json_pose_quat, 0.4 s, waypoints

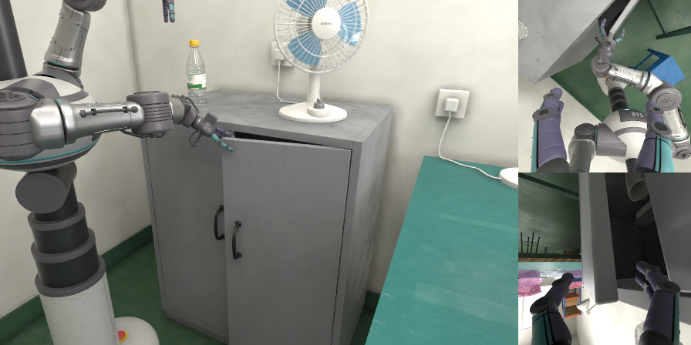R 431 108 374, 80 -21 -57, 26 96 2, 67, tips 0 -40 96, 8 38 97, -8 38 97. L 299 131 695, 0 0 -100, 0 -100 0, 83, tips 0 50 96, 8 -49 97, -8 -49 97. Camera 231 -818 677, 27 88 -38, 96 -29 0
{"right": {"position": [0.431, 0.108, 0.374], "rotation": [0.461, 0.121, 0.878, -0.055], "gripper": 0.067, "thumb": [0.000, -0.040, 0.096], "index": [0.008, 0.038, 0.097], "middle": [-0.008, 0.038, 0.097]}, "left": {"position": [0.299, 0.131, 0.695], "rotation": [0.000, 1.000, 0.000, 0.000], "gripper": 0.083, "thumb": [0.000, 0.050, 0.096], "index": [0.008, -0.049, 0.097], "middle": [-0.008, -0.049, 0.097]}}

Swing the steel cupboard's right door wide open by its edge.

{"right": {"position": [0.436, 0.107, 0.371], "rotation": [0.461, 0.119, 0.878, -0.053], "thumb": [0.000, -0.040, 0.097], "index": [0.008, 0.039, 0.097], "middle": [-0.008, 0.039, 0.097]}, "left": {"position": [0.299, 0.131, 0.694]}}
